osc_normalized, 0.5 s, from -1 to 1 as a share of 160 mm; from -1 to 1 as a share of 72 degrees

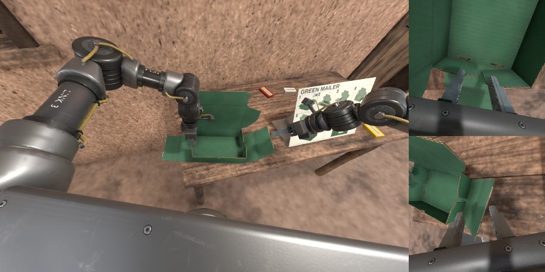R 518 -259 166, 24 52 -82, 59 -75 -30, 44. L 488 118 84, 1 1 -100, -99 -10 -1, 43. Base. Head 8 55. Camera 118 8 649, 57 8 -82, 14 -99 0

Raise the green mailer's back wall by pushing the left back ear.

[0.067, -0.072, -0.565, 0.082, 0.111, -0.208, 0.19, 0.000, 0.000, 0.000, 0.000, 0.000, 0.000, 0.19, 0.000, 0.000, 0.000, 0.000, 0.000]
